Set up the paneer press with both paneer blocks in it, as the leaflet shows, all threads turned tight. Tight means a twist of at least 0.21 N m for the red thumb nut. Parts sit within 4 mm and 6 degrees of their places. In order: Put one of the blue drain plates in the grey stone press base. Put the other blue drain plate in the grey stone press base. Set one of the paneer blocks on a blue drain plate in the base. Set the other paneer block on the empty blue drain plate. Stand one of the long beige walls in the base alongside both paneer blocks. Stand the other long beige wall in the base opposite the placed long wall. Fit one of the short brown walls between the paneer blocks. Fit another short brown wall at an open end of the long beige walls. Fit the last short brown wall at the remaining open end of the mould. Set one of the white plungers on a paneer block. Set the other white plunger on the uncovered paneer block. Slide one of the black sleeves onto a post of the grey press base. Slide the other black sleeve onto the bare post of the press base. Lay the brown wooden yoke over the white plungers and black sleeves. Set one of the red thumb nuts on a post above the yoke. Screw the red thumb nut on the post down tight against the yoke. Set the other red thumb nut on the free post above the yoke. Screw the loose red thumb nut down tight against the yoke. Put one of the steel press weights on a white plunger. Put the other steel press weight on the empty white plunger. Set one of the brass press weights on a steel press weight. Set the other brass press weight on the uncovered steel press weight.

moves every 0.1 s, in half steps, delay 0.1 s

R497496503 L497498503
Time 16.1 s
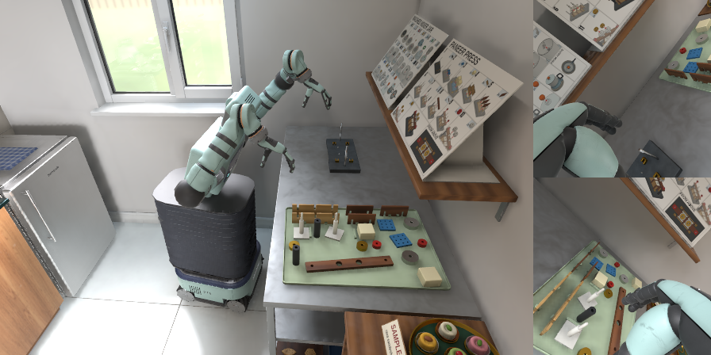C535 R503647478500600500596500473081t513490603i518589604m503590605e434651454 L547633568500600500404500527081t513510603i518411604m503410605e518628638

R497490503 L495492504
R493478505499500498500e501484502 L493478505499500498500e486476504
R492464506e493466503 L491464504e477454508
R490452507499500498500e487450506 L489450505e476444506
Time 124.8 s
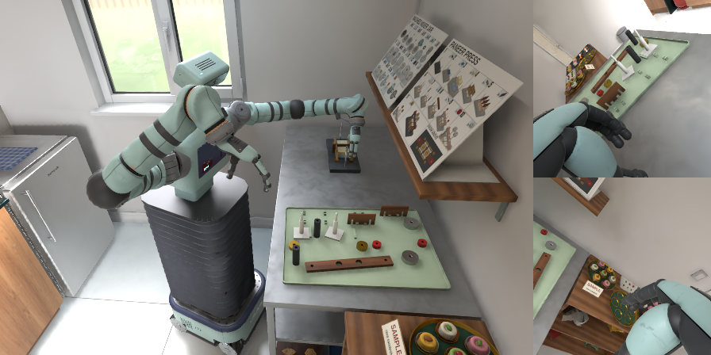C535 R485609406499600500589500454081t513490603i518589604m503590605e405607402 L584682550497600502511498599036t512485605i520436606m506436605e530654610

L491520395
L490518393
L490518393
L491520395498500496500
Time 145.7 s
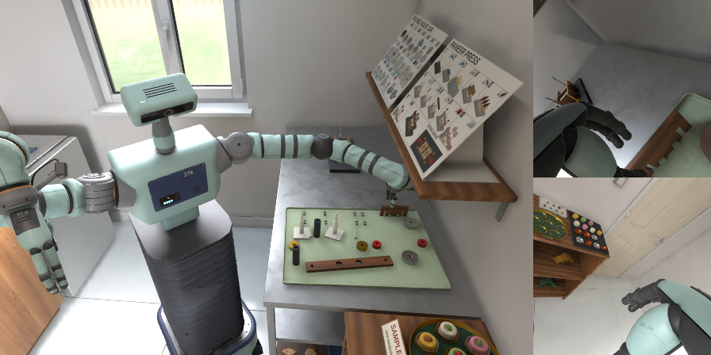C535 R403609347500600500554500416081t513490603i518589604m503590605e332607384 L609696488499600499485499401036t513485604i520437605m505436605e545647509

L530510513
L517508508
L502502504
L497498503500502500500
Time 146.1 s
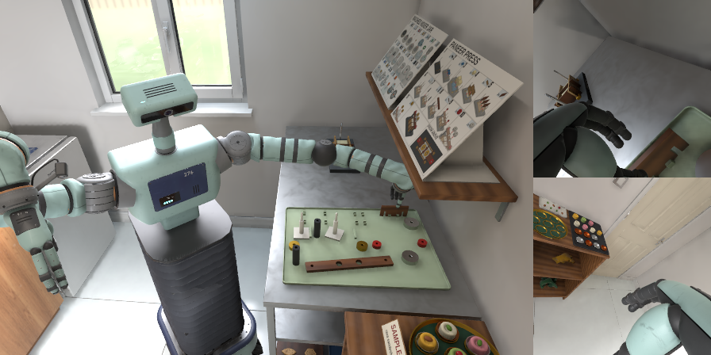C535 R403609347500600500554500416081t513490603i518589604m503590605e332607384 L614698490500600500492500400036t513485604i520437605m505436605e545648500

hold
hold
hold
hold
L496496500
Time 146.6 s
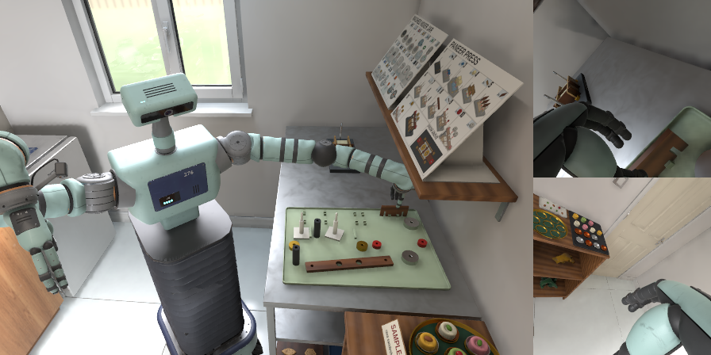C535 R403609347500600500554500416081t513490603i518589604m503590605e332607384 L614699490500600500491500400036t513485604i520437605m505436605e545648500

hold
hold
L494506502t500497500i500503500m500503500
L496516502t500495500i500505500m500505500
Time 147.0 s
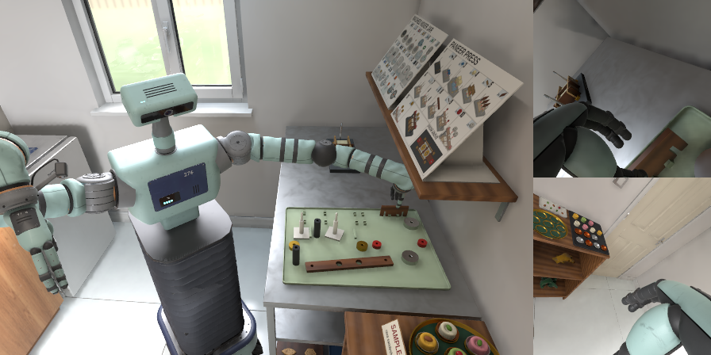C535 R403609347500600500554500416081t513490603i518589604m503590605e332607384 L614699490500600500491500400035t513485604i520437605m505436605e545648500

L497516503i500505500m500505500
L497512503t500496500i500506500m500505500
L496508502t500496500i500506500m500505500
L496506500t500496500i500506500m500505500
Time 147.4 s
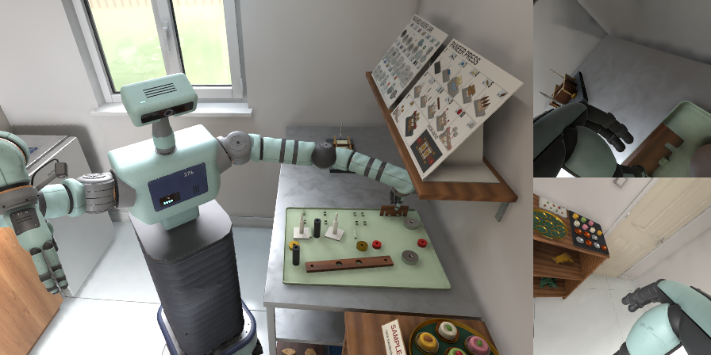C535 R403609347500600500554500416081t513490603i518589604m503590605e332607384 L614703490500600500491500400024t513480604i520444606m505443605e545650499

L496502502t500496500i500506500m500505500
Lt500496500i500506500m500505500
Lt500496500i500506500m500505500
Lt500496500i500506500m500505500
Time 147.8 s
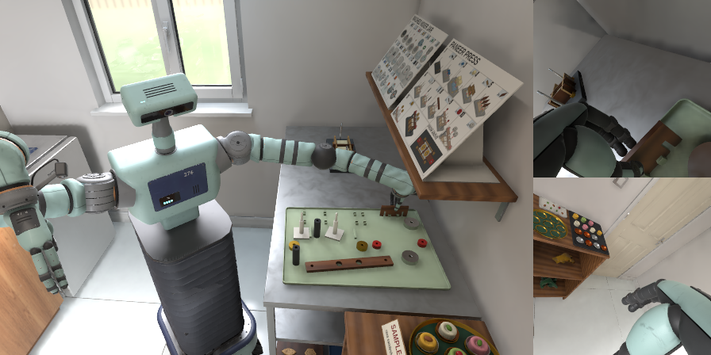C535 R403609347500600500554500416081t513490603i518589604m503590605e332607384 L614704490500600500491500400013t513475605i520451606m505449605e544651499

Lt500495500i500506500m500505500
Lt499495500i500505499m500505500
Lt499495500i500503499m500505500
Lt500495499i499504499m500501499
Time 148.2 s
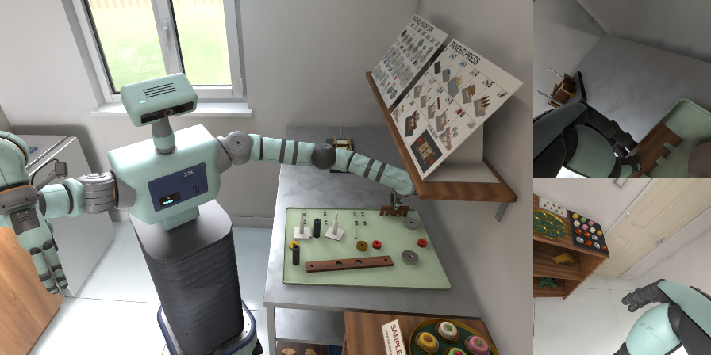C535 R403609347500600500554500416081t513490603i518589604m503590605e332607384 L614704490500600500491500400004t513471605i521456606m505455606e544651499

Lt501488495i498508497m500504497
Lt502481491i496511495m499507495
Lt502480491i496512495m499508495
Li496512495m499508496
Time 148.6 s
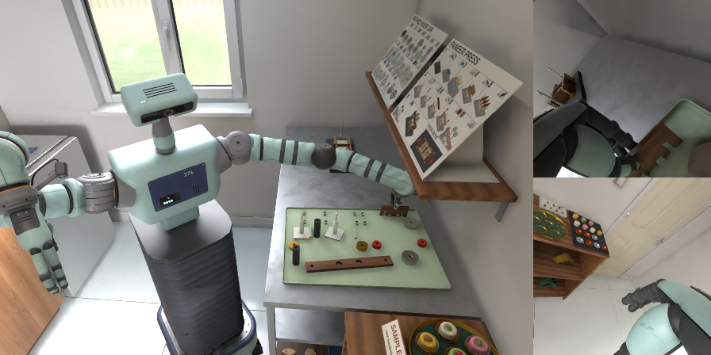C535 R403609347500600500554500416081t513490603i518589604m503590605e332607384 L614704490500600500491500400001t513470604i520457606m505456604e544651499

Lt504481492
hold
hold
hold
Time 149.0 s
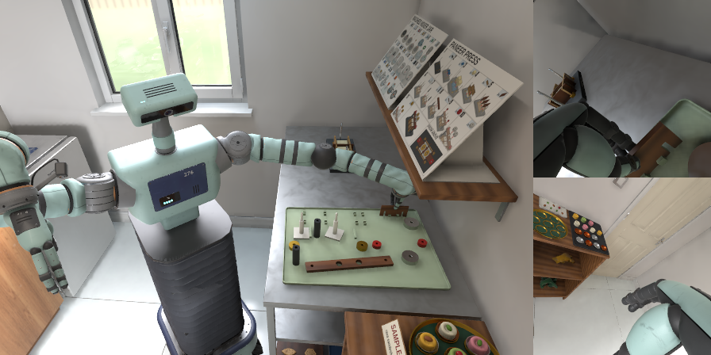C535 R403609347500600500554500416081t513490603i518589604m503590605e332607384 L614704490500600500491500400001t513469604i519456606m505456604e544651499

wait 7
L496496500e500516489
Le497528488
L496498502e494528487
Le494524485
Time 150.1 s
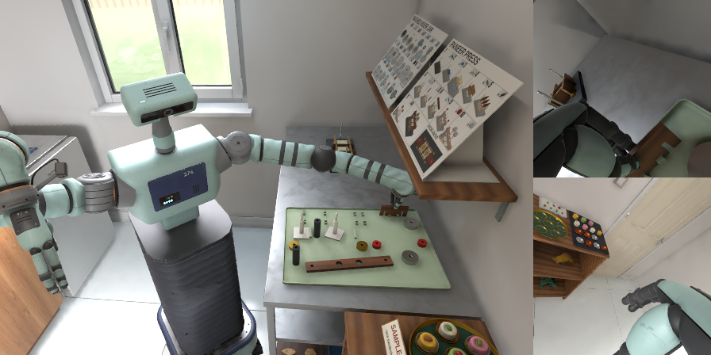C535 R403609347500600500554500416081t513490603i518589604m503590605e332607384 L614704490500600500491500400001t513469604i519456606m505456604e544654498

Le494522485
Le495522483
Le494520481
Le494518481
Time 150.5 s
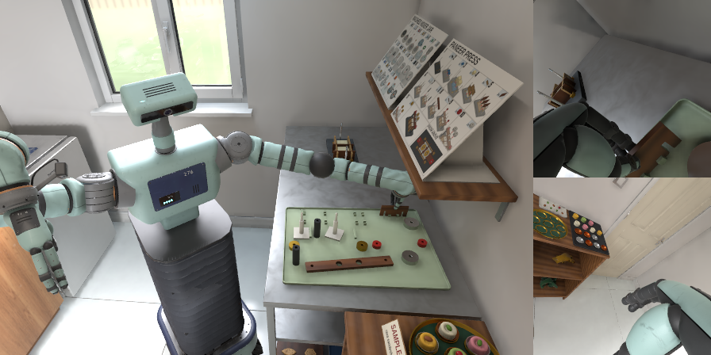C535 R403609347500600500554500416081t513490603i518589604m503590605e332607384 L614704490500600500491500400001t513469604i519456606m505456604e543659496

Le493516479
Le493512479
Le494508476
L496496502e494508476
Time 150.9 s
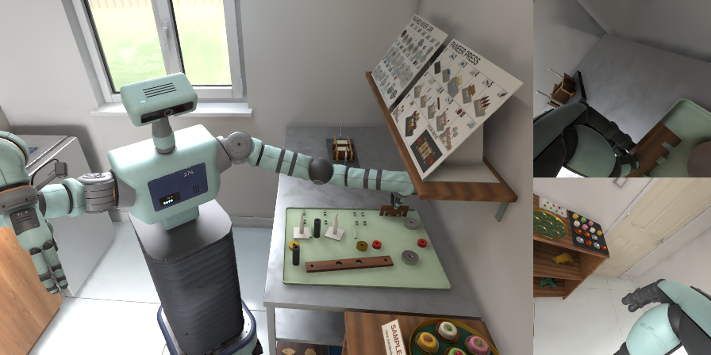C535 R403609347500600500554500416081t513490603i518589604m503590605e332607384 L614704490500600499491499400001t513469604i519456606m505456604e541663492

Le494506476
Le493502475
Le493500475
Le496498476
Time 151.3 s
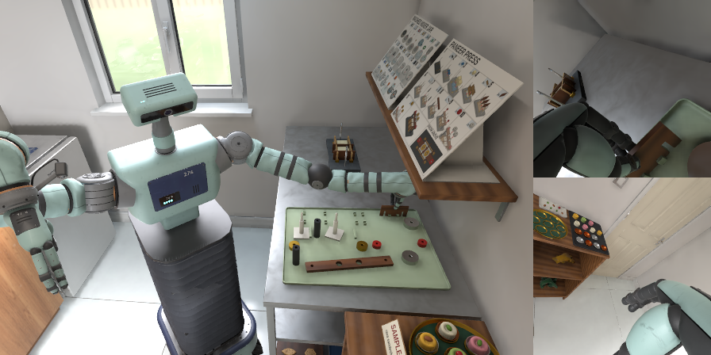C535 R403609347500600500554500416081t513490603i518589604m503590605e332607384 L614704490500600499491499400001t513469604i519456606m505456604e540664487

Le496496476
Le496494476
Le497490477
L498492501
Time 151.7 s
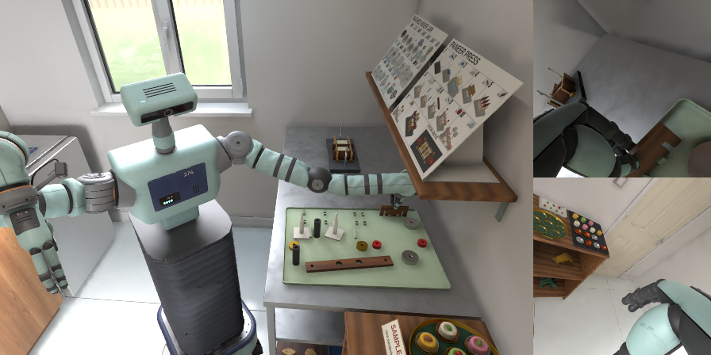C535 R403609347500600500554500416081t513490603i518589604m503590605e332607384 L614704490500600499491499400001t513469604i519456606m505456604e538664482

L496482502e500490485
L491470500
L473466488
L450466476
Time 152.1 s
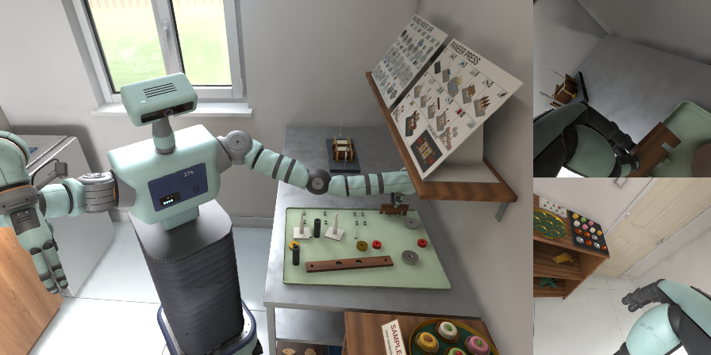C535 R403609347500600500554500416081t513490603i518589604m503590605e332607384 L614701490500600499491499400001t513469604i519456606m505456604e537664478

L428478475
L413484481
L409474501
L416458517
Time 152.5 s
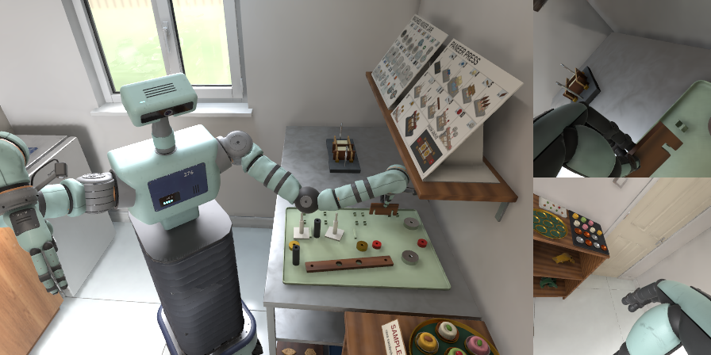C535 R403609347500600500554501416081t513490603i518589604m503590605e332607384 L599696485501600499491499400001t513469604i519456606m505456604e526675467

R512504493 L517510493501500502500
hold
hold
hold
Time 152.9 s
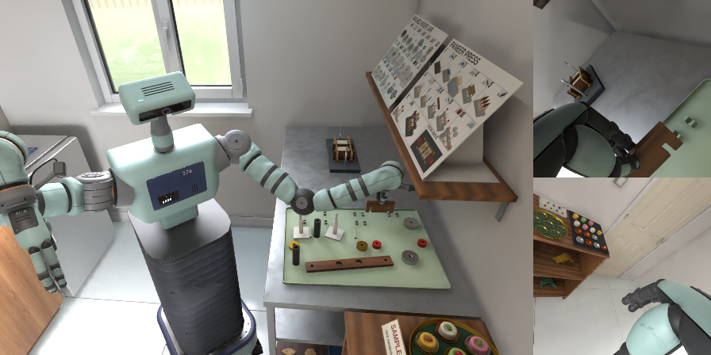C535 R403609347500600500554501416081t513490603i518589604m503590605e332607384 L598694485502600498491498400001t513469604i519456606m505456604e525675466

hold
L500492504
L506488504
L509484505
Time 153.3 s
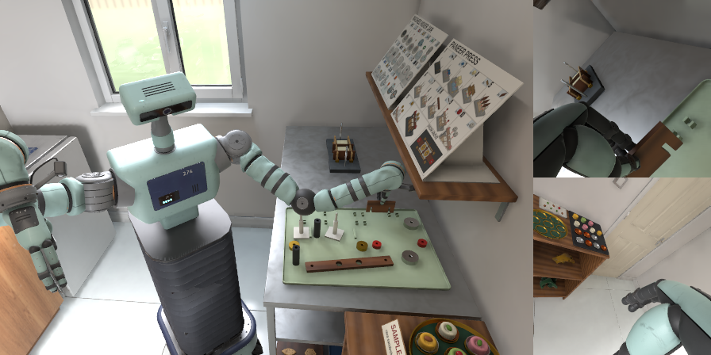C535 R402608348500600500554500416081t513490603i518589604m503590605e332607384 L598693485502600498491498400001t513469604i519456606m505456604e525675466

L503484507
L499490507
hold
hold
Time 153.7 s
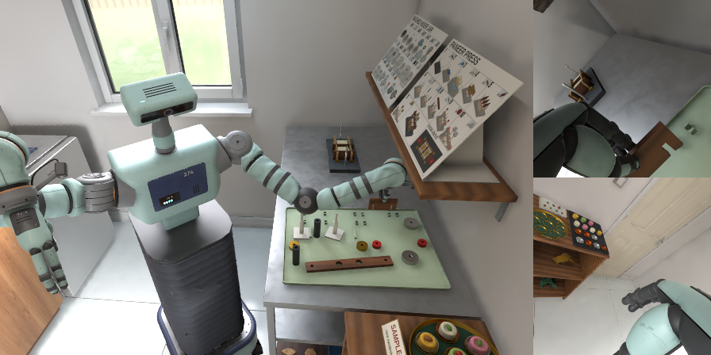C535 R403608347500600500554500416081t513490603i518589604m503590605e332607384 L600691486502600498491498400001t513469604i519456606m505456604e527673466

hold
L506512513
L511524530
L521524554501500502500
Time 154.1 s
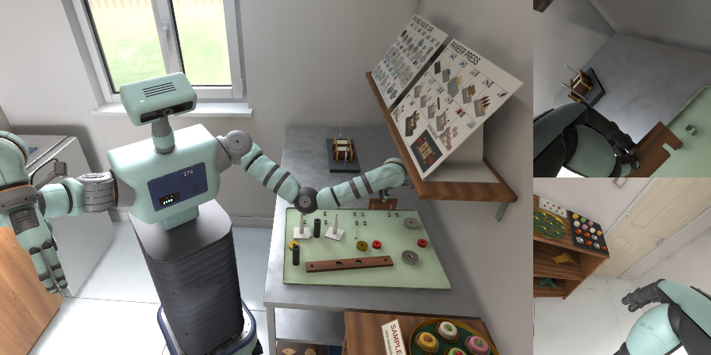C535 R403608347500600500554500416081t513490603i518589604m503590605e332607384 L600692487502600498491499400001t513469604i519456606m505456604e527674467

L529520577503500503500
L522514591
L512508597
L506502598500500500500
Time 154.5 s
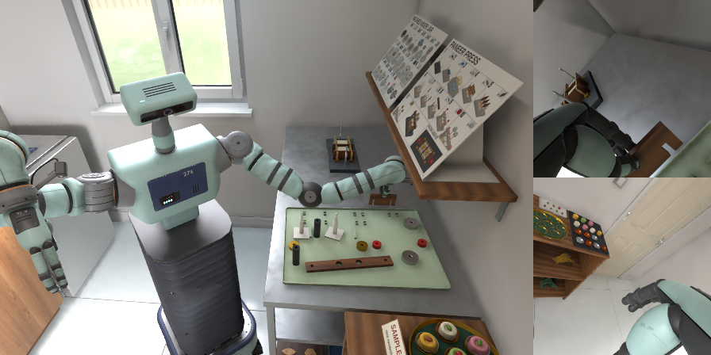C535 R403608348500600500554500416081t513490603i518589604m503590605e332607384 L606697502500600500491500400001t513469604i519456606m505456604e532676478

L499498598
L486488593e503520553
L471476584
L451460567
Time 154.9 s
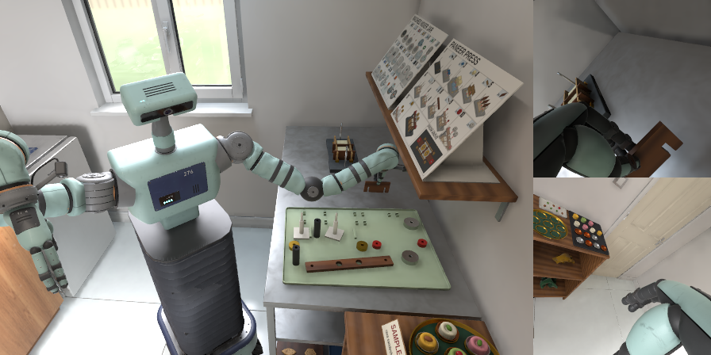C535 R403608348500600500554500416081t513490603i518589604m503590605e332607384 L605697526500600500491500400001t513469604i519456606m505456604e533680492

L434446548
L427438534
L429434527
L438424518
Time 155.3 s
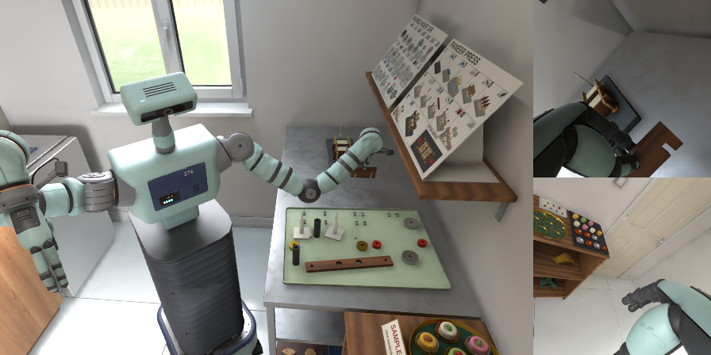C535 R403608348500600500554500416081t513490603i518589604m503590605e332607384 L593687536501600500491500400001t513469604i519456606m505456604e531683492

L449414509
L461408502
L473406494
L479416492e521438473
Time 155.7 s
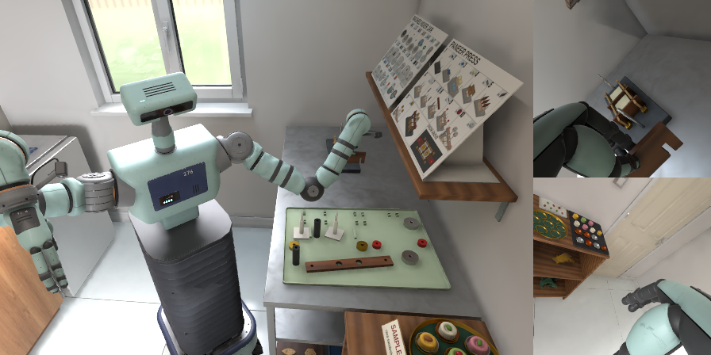C535 R403608348500600500554500416081t513490603i518589604m503590605e332607384 L582669538501600500491500400001t513469604i519456606m505456604e534677488

L482432495e514446472
L490460498
hold
hold
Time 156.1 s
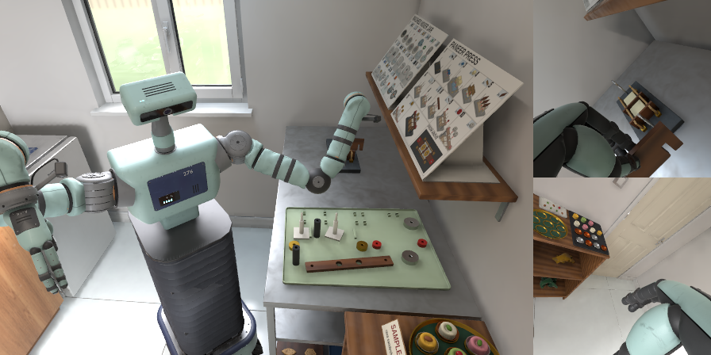C535 R403608347500600500554500416081t513490603i518589604m503590605e332607384 L578655537500600500491500400001t513469604i519456606m505456604e538666484

L498498501
hold
B501500506
B501500517
